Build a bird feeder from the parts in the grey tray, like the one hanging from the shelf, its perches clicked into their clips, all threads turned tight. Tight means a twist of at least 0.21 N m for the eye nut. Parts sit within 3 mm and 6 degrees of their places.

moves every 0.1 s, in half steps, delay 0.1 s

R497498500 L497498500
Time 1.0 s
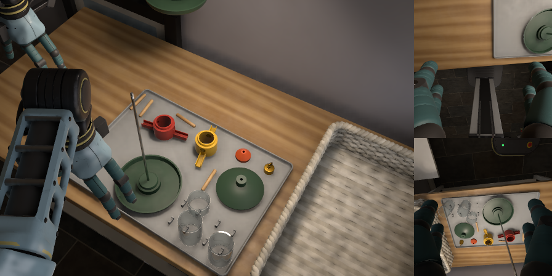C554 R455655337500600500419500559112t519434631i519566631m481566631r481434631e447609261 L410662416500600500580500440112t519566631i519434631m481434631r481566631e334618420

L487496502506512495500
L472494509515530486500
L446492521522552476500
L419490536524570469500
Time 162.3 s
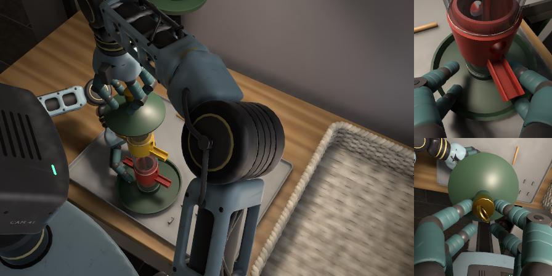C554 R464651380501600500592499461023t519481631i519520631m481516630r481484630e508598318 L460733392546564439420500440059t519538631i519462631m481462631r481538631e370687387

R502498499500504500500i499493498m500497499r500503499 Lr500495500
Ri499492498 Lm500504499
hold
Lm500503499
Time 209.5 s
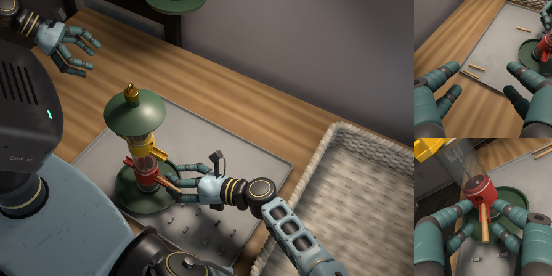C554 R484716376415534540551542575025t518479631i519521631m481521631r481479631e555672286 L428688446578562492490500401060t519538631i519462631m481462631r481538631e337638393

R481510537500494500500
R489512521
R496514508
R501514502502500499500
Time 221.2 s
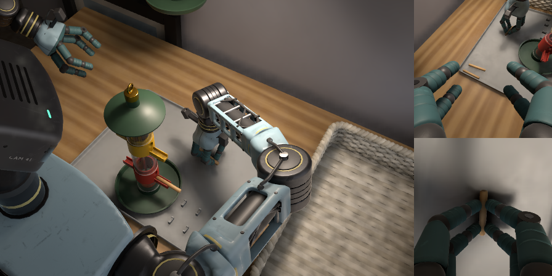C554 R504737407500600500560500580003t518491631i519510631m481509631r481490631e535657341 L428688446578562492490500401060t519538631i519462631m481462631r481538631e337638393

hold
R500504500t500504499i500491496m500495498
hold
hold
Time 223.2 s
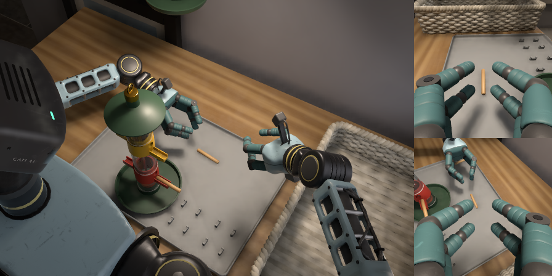C554 R530687380460561568586500550023t518480631i519520631m481519631r481480631e556650266 L494721416574537443439500421022t519519631i519482631m481481631r481519631e388694405

hold
L497500500
hold
hold
hold
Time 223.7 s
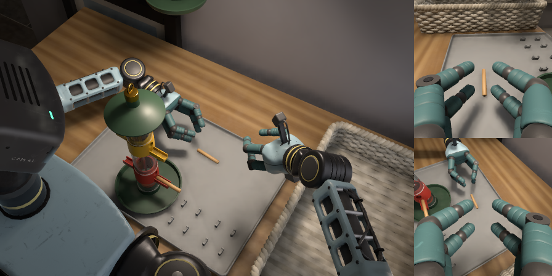C554 R530687380460561568586500550023t518480631i519520631m481519631r481480631e556650266 L494722415574536443439500421022t519519631i519481631m481481631r481519631e390695404

hold
R496498501 L496498501
hold
R496498501
hold
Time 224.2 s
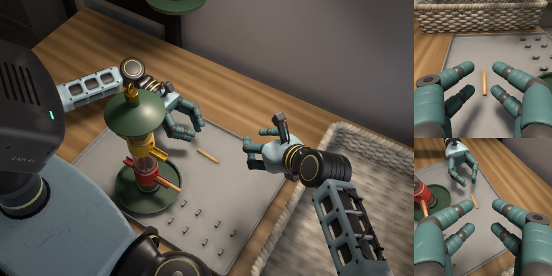C554 R530687381460561568586500550023t518480631i519520631m481519631r481480631e556650266 L494722416574536443439500420022t519519631i519481631m481481631r481519631e390695404

hold
L512528486500498500500
L524554472
L527570469
L519564475500498500500
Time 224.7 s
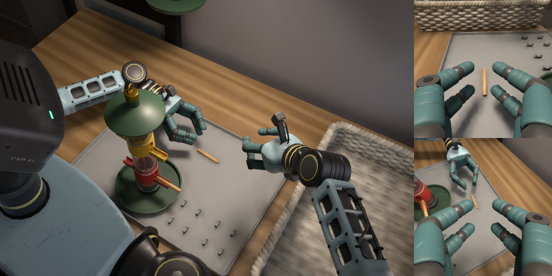C554 R529687381460561568586500550023t518480631i519520631m481519631r481480631e556650267 L496726414574536444440500420022t519520631i519481631m481481631r481519631e392696403

L508542487
hold
hold
hold
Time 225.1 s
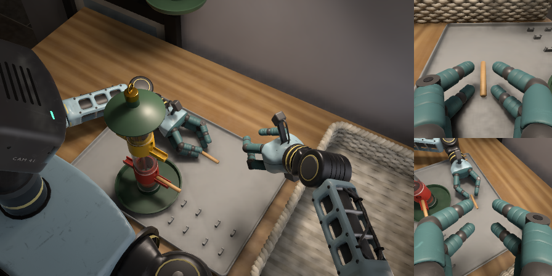C554 R530687381460561568586500550023t518480631i519520631m481519631r481480631e556650267 L499734411575536444440500420022t519520631i519481631m481481631r481519631e395699400

hold
R497500500 Lt500496500i500504500m500505500r500495500
hold
Lt500496500i500504500m500506500r500495500
Lt500496500i500504500m500507499r500495500
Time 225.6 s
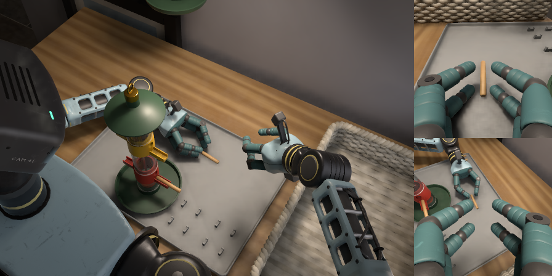C554 R530687381460561568586500550023t518480631i519520631m481519631r481480631e556650267 L499734411575536445441500420017t519517631i519484631m481481632r481516631e395699400

Lt500496500i500504500m500507499r500495500
Lt500496500i500504500m500507499r500495500
Lt500496500i500504500m500507499r500495500
Lt500496500i500504500m500507499r500495500
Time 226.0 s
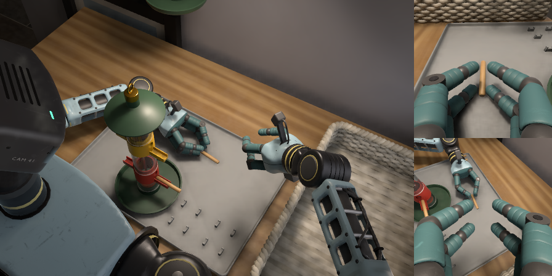C554 R530687381460561568586500550023t518480631i519520631m481519631r481480631e556650267 L499734411575536445441500420008t519512631i519488631m481485632r481511631e395699400

Lt500496500i500504500m500507499r500495500
Lt500496500i500504500m500502499r500500499
L499502498t500496500i500504500r500500499
Lt500500499i500501499m500506497r500495498
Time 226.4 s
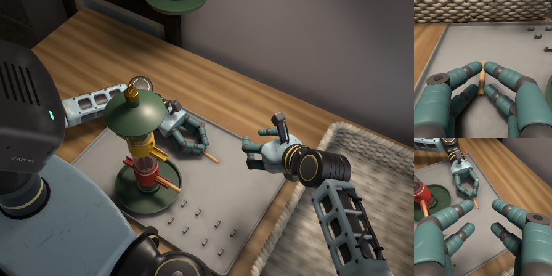C554 R529687381460561568586500550023t518480631i519520631m481519631r481480631e556650267 L499734411575536445441500420000t519508631i519492631m481486632r481509632e395699400

Lt500497498i500506497m500511496r500490496
Lt500499499i500504498m500509497r500492498
Lt500496498i500506497m500512496r500490496
Lt500499500i500503499m500509498r500494498
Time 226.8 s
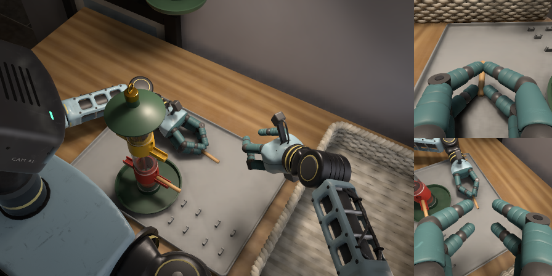C554 R530687381460561568586500550023t518480631i519520631m481519631r481480631e556650267 L499734411575536445441500420000t519507630i519494630m481486632r481508631e395699400

hold
Li500502499
Lt500498499m500508497
L493488498498500501500
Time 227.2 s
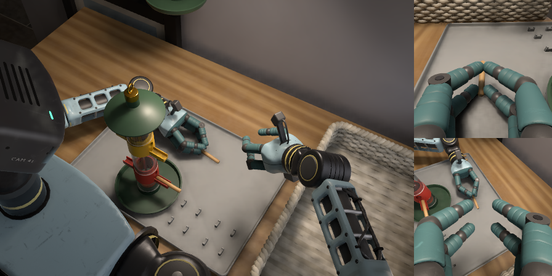C554 R529687381460561568586500550023t518480631i519520631m481519631r481480631e556650267 L499734411575536445441500419000t519507631i519494630m481487632r481508631e395699400

L484464499495500504500
L458442507489500506500m500508497
L418434515484502509500
L381436518481500512500i500503499
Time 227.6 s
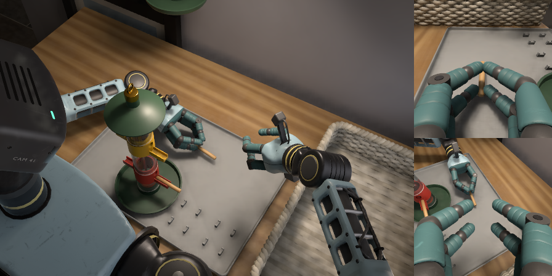C554 R530687381460561568586500550023t518480631i519520631m481519631r481480631e556650267 L495728412574536444441496419000t519507630i519493630m481487632r481508632e392698401

L358438518482498513500
L347442513484496515500e372454500
L342444504485494517500
L342448494485492517500
